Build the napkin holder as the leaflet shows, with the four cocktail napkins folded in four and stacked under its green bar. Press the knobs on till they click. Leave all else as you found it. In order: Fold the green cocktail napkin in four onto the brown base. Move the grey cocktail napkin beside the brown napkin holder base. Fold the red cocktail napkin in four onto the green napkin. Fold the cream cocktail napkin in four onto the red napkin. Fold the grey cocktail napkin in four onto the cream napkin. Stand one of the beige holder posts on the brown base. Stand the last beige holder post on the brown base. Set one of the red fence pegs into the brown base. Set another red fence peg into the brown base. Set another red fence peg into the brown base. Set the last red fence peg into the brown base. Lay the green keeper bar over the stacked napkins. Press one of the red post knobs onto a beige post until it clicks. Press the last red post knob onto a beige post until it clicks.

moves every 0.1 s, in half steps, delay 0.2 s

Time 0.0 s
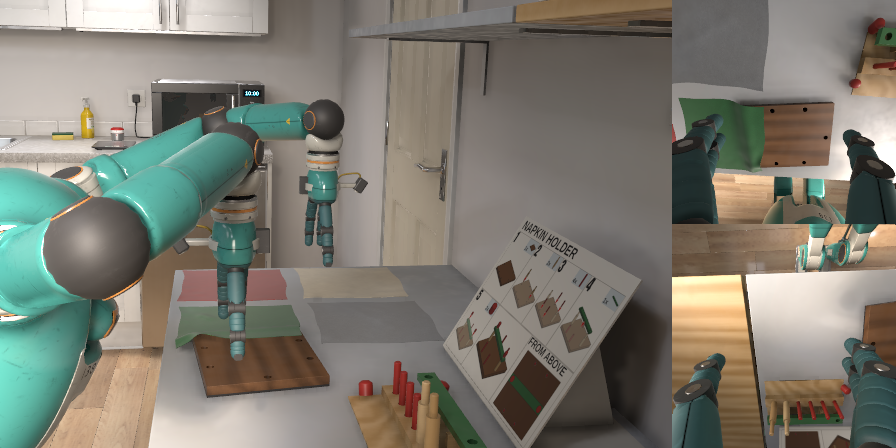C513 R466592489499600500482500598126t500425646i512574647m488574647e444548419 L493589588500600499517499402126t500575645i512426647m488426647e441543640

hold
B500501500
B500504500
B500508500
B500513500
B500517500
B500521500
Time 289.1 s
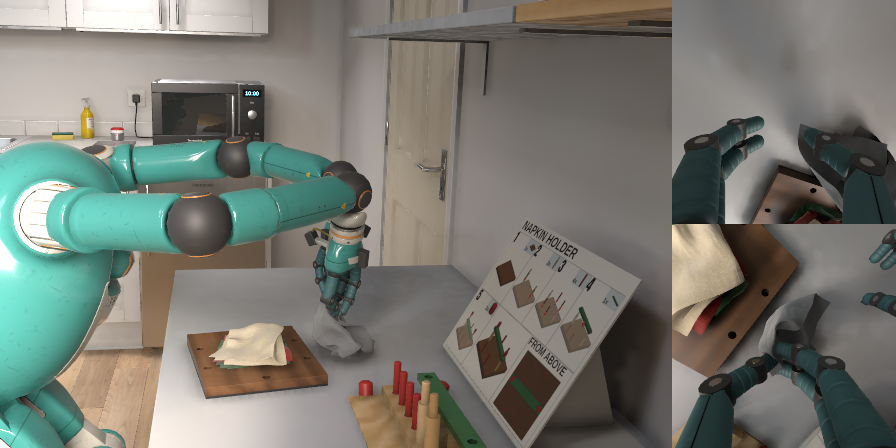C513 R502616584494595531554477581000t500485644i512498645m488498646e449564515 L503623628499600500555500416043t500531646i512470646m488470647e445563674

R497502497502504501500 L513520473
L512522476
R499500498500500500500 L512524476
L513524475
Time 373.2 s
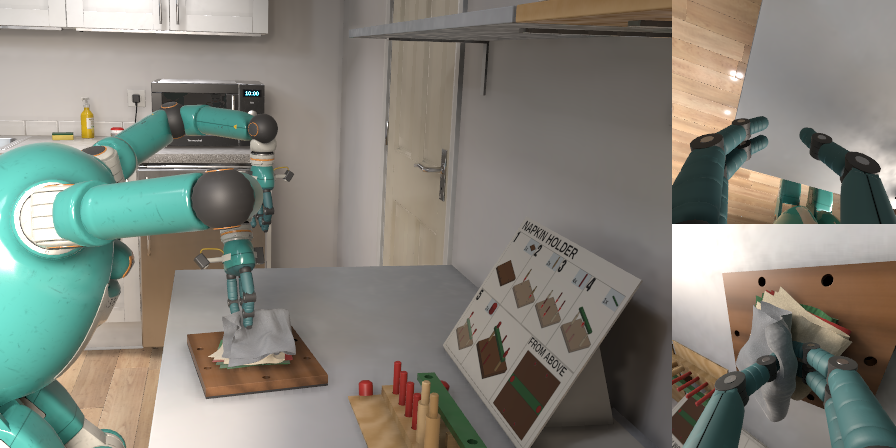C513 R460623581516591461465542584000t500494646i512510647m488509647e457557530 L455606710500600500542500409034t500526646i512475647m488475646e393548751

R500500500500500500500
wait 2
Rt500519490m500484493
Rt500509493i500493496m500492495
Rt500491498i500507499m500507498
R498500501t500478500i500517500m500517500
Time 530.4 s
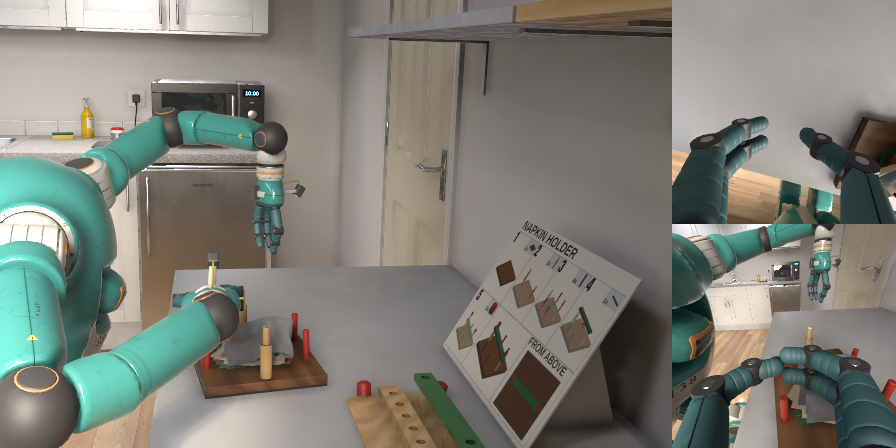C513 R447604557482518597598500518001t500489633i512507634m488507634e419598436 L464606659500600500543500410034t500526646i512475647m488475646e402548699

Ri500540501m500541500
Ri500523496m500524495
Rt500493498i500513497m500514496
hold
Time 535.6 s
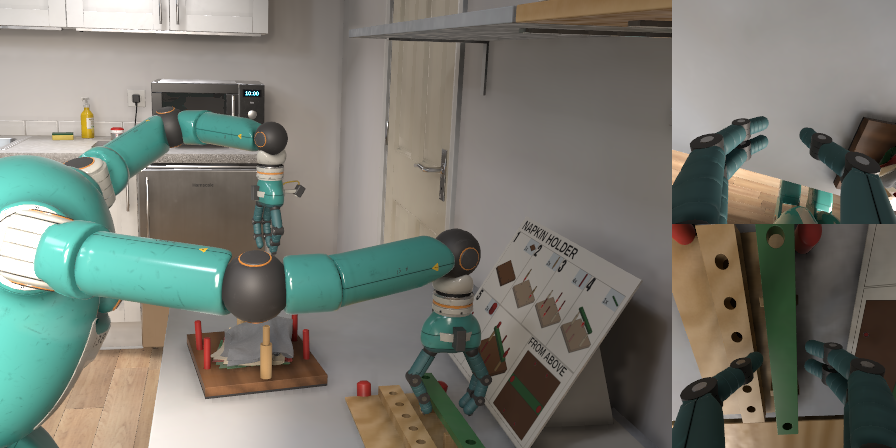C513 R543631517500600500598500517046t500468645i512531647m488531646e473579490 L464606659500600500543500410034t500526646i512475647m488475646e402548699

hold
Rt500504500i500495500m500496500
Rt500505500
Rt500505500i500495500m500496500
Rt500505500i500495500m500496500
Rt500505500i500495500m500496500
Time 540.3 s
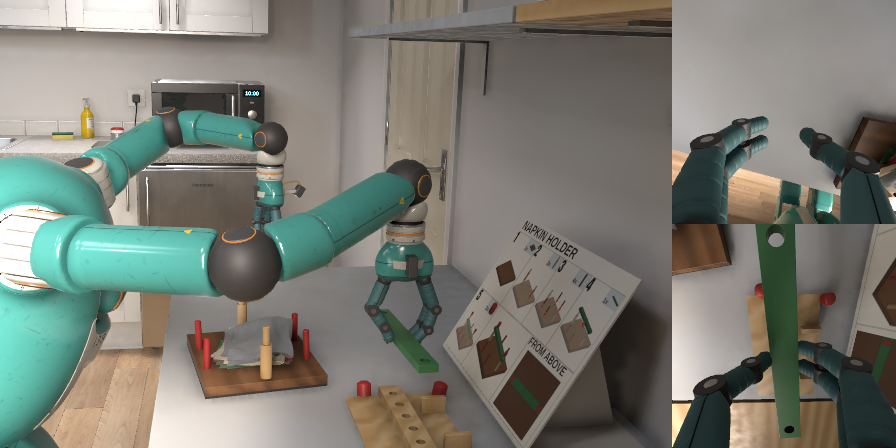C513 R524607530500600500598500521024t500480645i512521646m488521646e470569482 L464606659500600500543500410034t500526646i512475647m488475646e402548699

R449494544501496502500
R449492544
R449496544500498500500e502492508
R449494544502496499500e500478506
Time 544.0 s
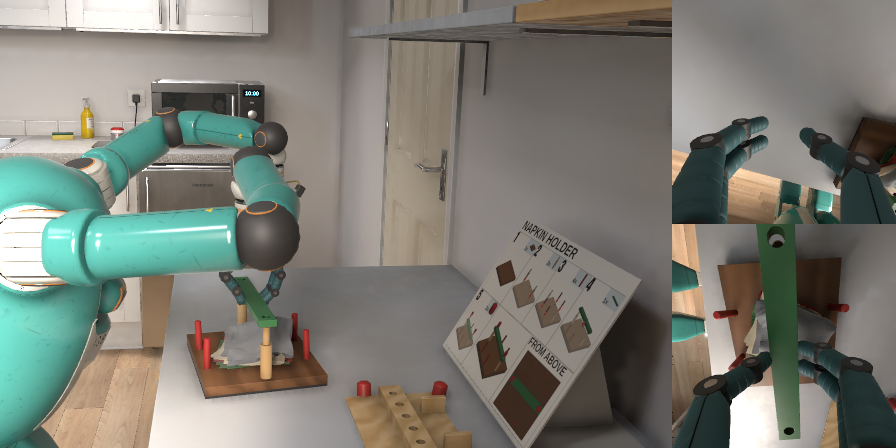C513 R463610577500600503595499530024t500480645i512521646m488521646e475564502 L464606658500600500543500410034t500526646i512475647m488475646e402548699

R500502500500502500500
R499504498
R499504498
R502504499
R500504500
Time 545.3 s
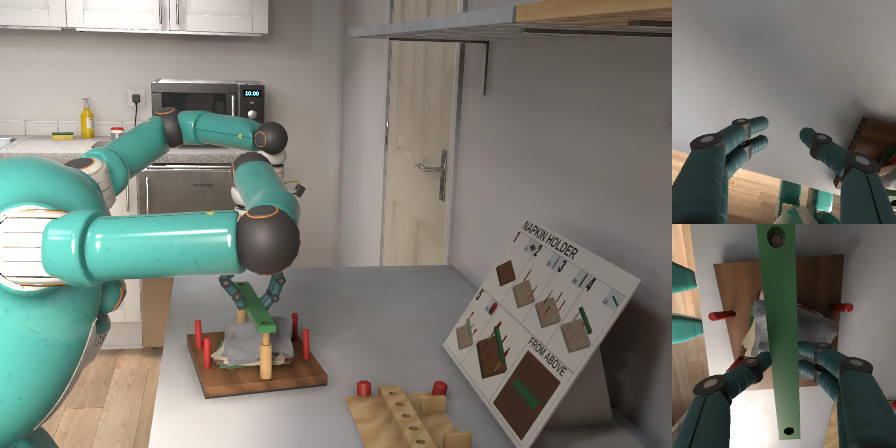C513 R463612576500600503596499529024t500480645i512521646m488521646e475566502 L464606659500600500543500410034t500526646i512475647m488475646e402548699

R500506500
hold
hold
hold
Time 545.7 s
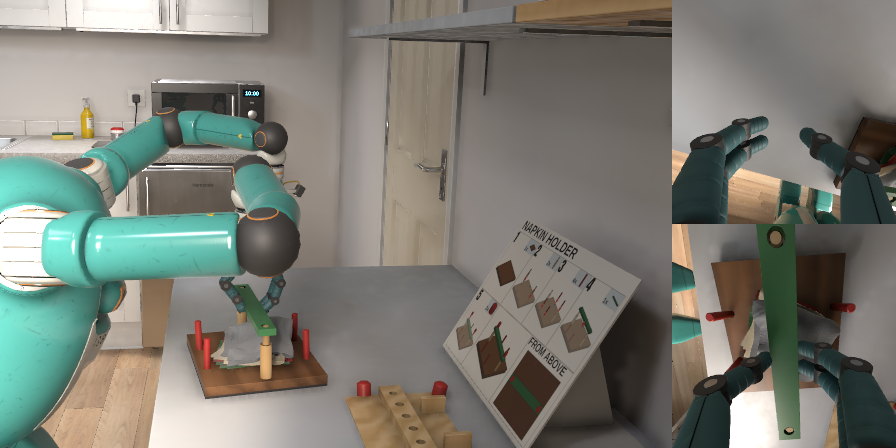C513 R463614576500600503596499529024t500480645i512521646m488521646e475567502 L464606659500600500543500410034t500526646i512475647m488475646e402548699

R500502500
R500506500
R500510500
R500512500
R500512500
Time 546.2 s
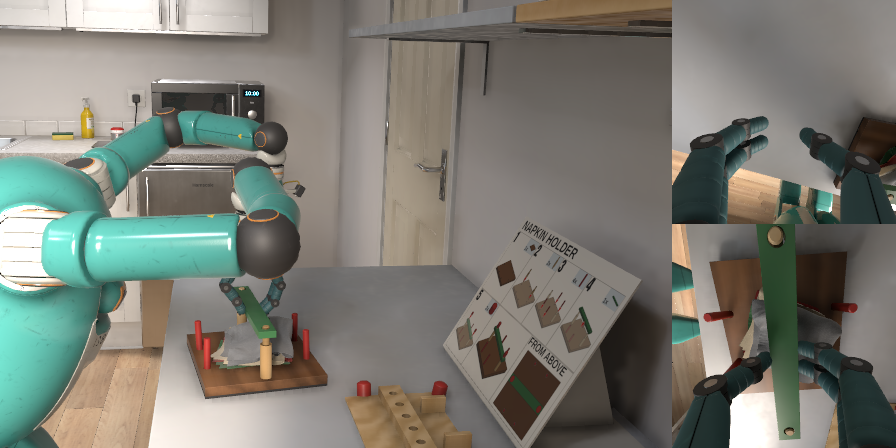C513 R463615576500600503596499529024t500480645i512521646m488521646e475567502 L464606659500600500543500410034t500526646i512475647m488475646e402548699

R500512500
R500510500
R500508500
R500506500
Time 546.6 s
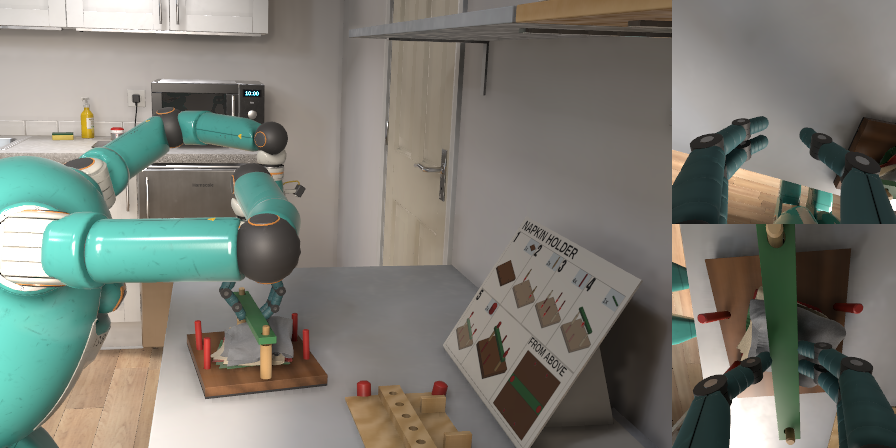C513 R463618576500600503596499529024t500480645i512521646m488521646e475569501 L464606659500600500543500410034t500526646i512475647m488475646e402548699

R500506500
R500504500
R500504500
hold
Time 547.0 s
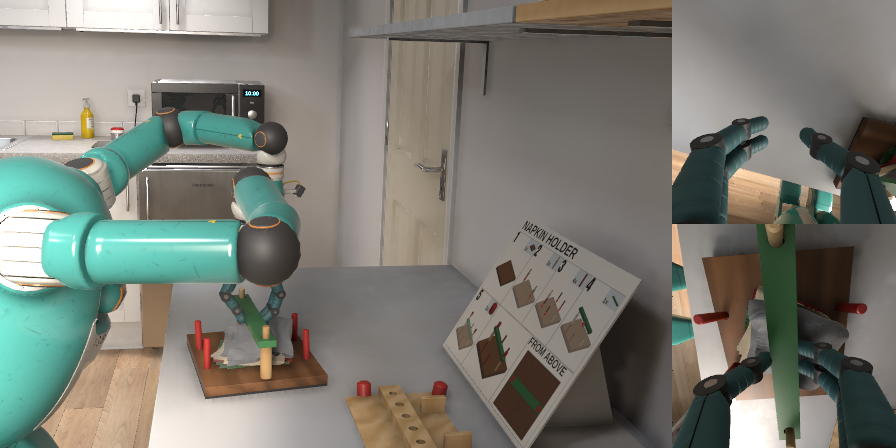C513 R463619576500600503596499529024t500480645i512521646m488521646e475569501 L464606659500600500543500410034t500526646i512475647m488475646e402548699

hold
Rt500514495i500489497m500489496
Rt500505499i500496499m500496499
Rt500499500i500501500m500501500
Rt500498500i500502500m500502500
Rt500497500i500503500m500503500
Rt500496500i500504500m500504500
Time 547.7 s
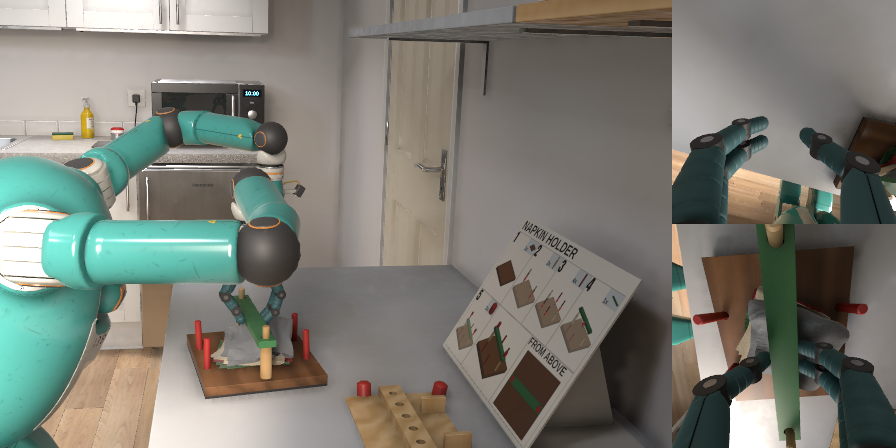C513 R463619576500600503596499529028t500477645i512523647m488523646e475570501 L464606659500600500543500410034t500526646i512475647m488475646e402548699

Rt500494500i500505500m500505500
hold
Rm500502501
hold
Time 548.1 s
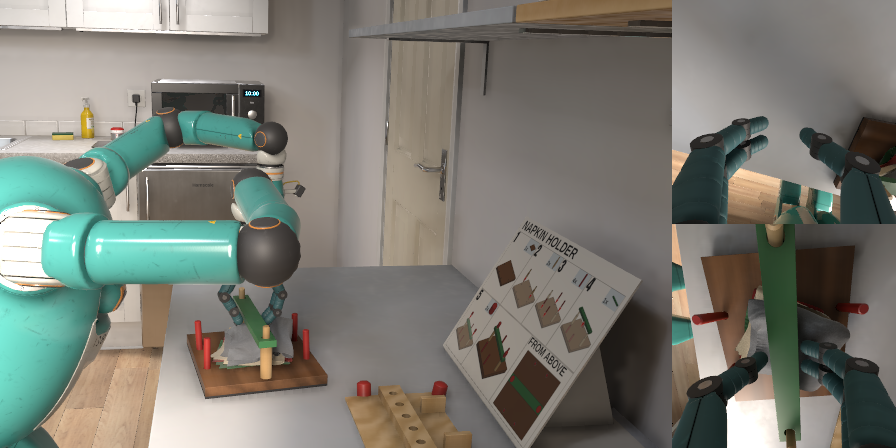C513 R463619576500600503596499529039t500472646i512527647m488528646e475570501 L464606659500600500543500410034t500526646i512475647m488475646e402548699

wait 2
R500490500
R500480500
R502476499
R505476496500498500500
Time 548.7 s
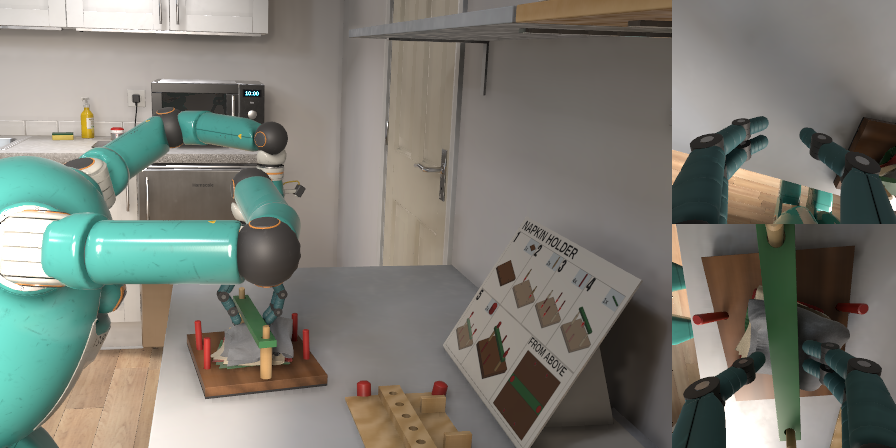C513 R463618576500600503596499529040t500471645i512528647m488528647e475569501 L464606659500600500543500410034t500526646i512475647m488475646e402548699

R511474495498490499500
R515474494498482499500
R521478492496480501500
R528484488496478501500
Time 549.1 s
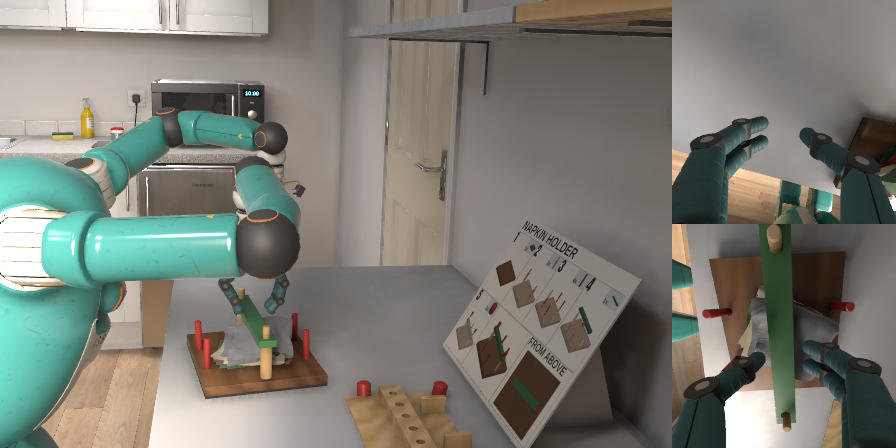C513 R464613576500600502595499532040t500471645i512528647m488528647e475566501 L464606659500600500543500410034t500526646i512475647m488475646e402548699

R534490482496472501500
R539494478496466499500
R545500476496464499500
R549504475496464501500
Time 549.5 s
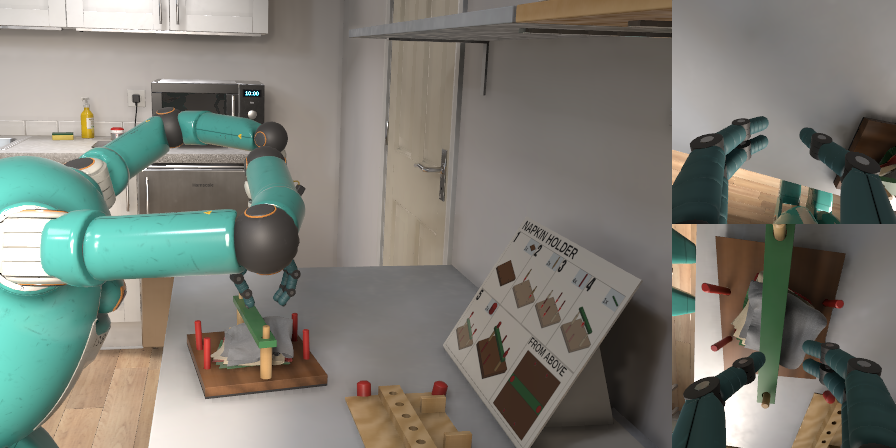C513 R471609572500600499586501551040t500471645i512528647m488528647e475565499 L464606659500600500543500410034t500526646i512475647m488475646e402548699

R551506474496464501500
R551504474496464499500e495486485
R549504475496464499500e494474487
R549504475496464499500e495486485
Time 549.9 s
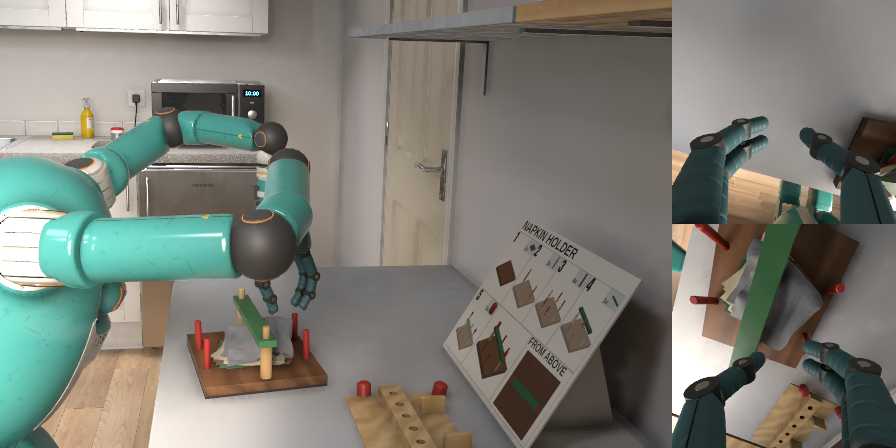C513 R481610567499600497569503572040t500471645i512528647m488528647e474565495 L464606659500600500543500410034t500526646i512475647m488475646e402548699

R546508474496464499500e498496492
R546510474494464502500e499508490
R545508476494464502500e499504496 Le500498500
R541518475492466502500
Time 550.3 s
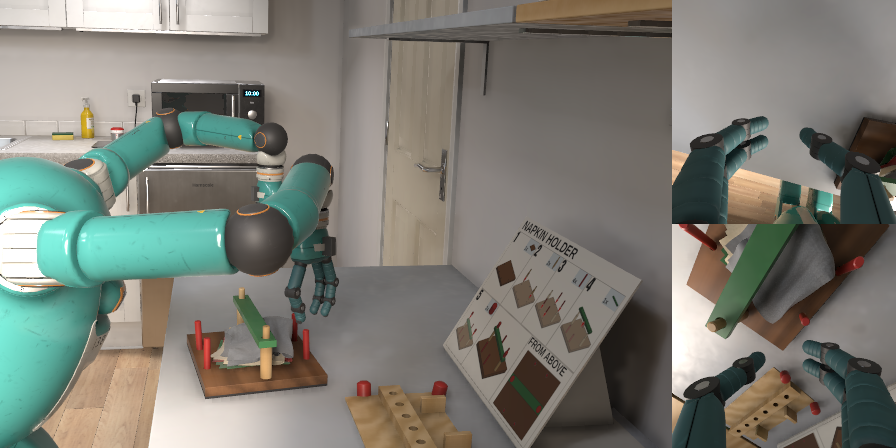C513 R492611561501600493548505588040t500471645i512528647m488528647e473563493 L464606659500600500543500410034t500526646i512475647m488475646e402548699

R540512480494466500500
R537524478492466502500
R537518478492466502500
R537518478492466502500
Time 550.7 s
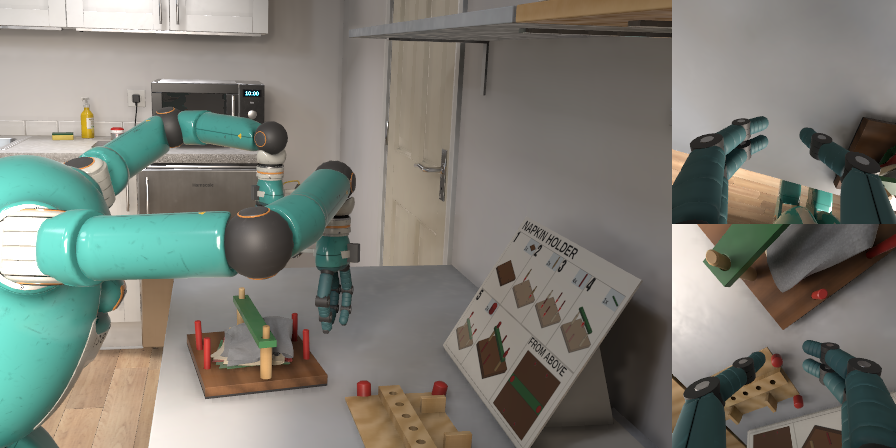C513 R500614557501599490527510596040t500471645i512528647m488528647e473565493 L463606659500600500543500410034t500526646i512475647m488475646e402548699

R536520479492466502500
R532522480492468502500
R524526482494474502500
R517528487496482501500
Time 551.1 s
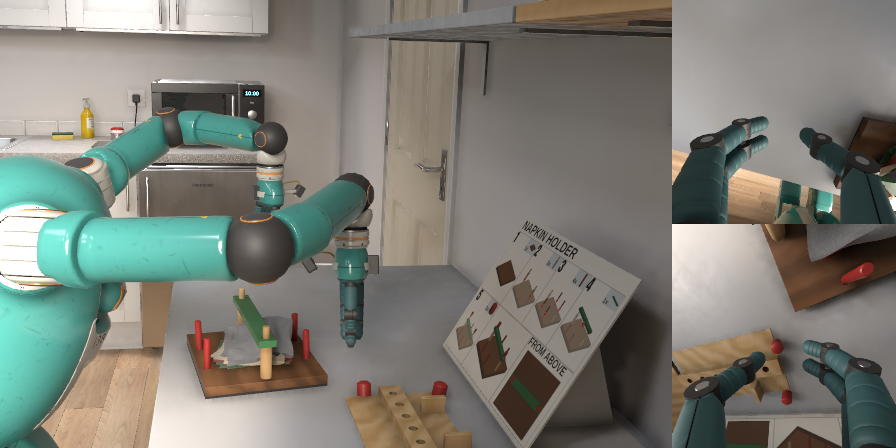C513 R508619552502599484498516599040t500471645i512528647m488528647e474567494 L464606659500600500543500410034t500526646i512475647m488475646e402548699

R512530490496486501500
R508528491496488501500
R503518495498492501500
hold
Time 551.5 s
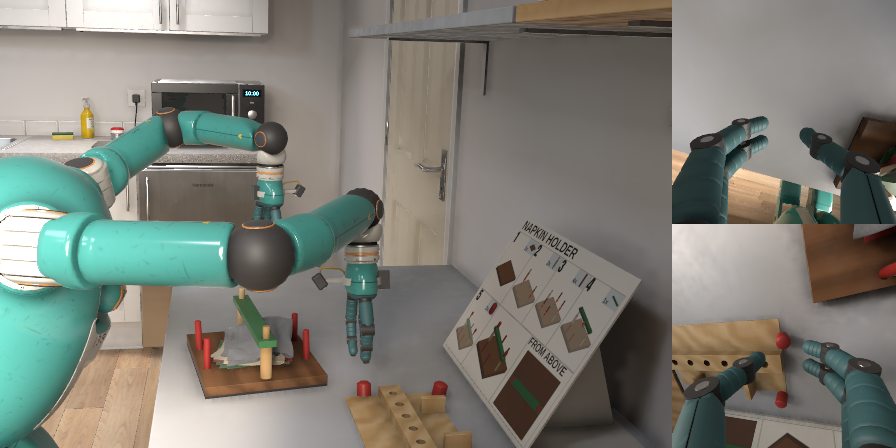C513 R512625549503598481485519597040t500471645i512528647m488528647e474570494 L464606659500600500543500410034t500526646i512475647m488475646e402548699

R500500500
hold
R500502500t500503500i500497500m500497500
R499512498t500505499i500496499m500496499
R500524494498500499500t500503500i500497500m500497500
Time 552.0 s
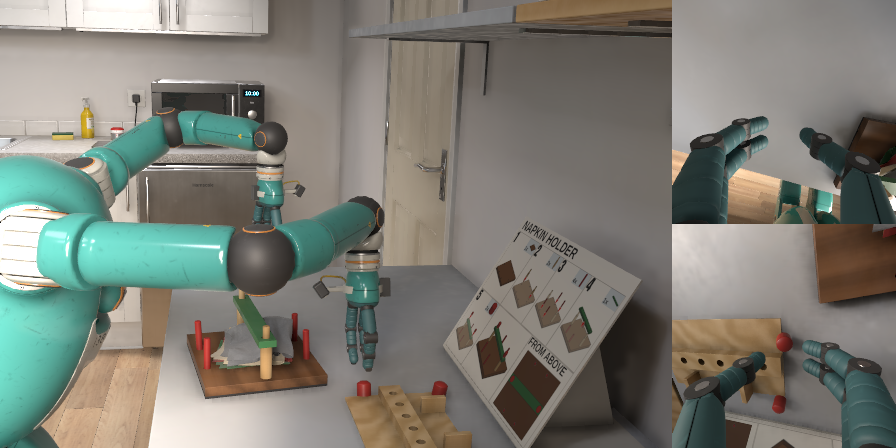C513 R512626548504598481482519597040t500471645i512528647m488528647e474570493 L464606659500600500543500410034t500526646i512475647m488475646e402548699

R500528492497500497500t500506499i500495499m500495499
R498528494497500497500t500499500i500500501m500499500
R500522494i500501500m500501500
R499516496
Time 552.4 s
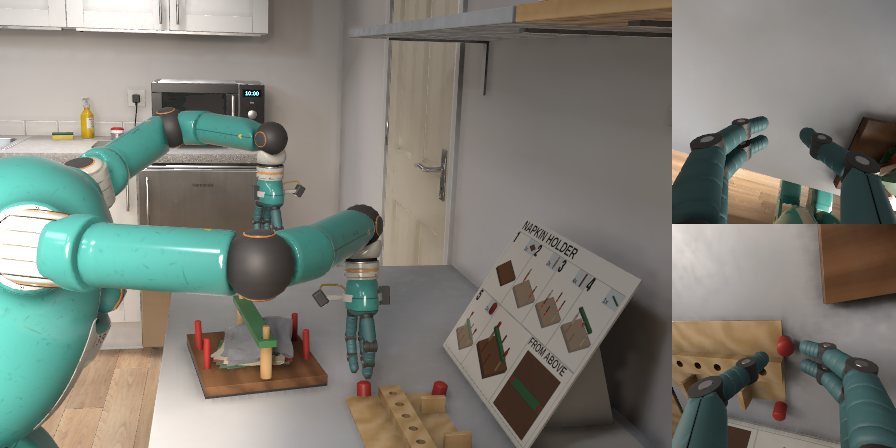C513 R512630547505598480483521596032t500475645i512524646m488524646e474572493 L464606659500600500543500410034t500526646i512475647m488475646e402548699

R501512498
R501512498
R501512498e499498498
R499510498
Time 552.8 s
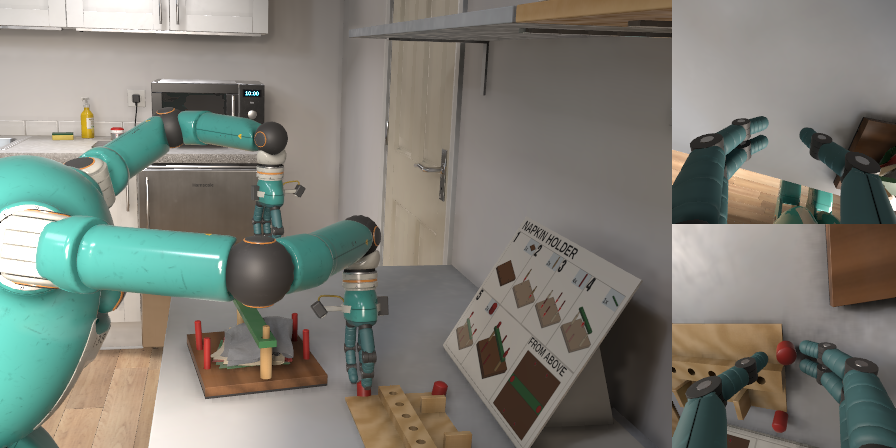C513 R512634546505598479483522596034t500474645i512525646m488525646e474574492 L464606659500600500543500410034t500526646i512475647m488475646e402548699

R500506500
hold
R500500500
hold
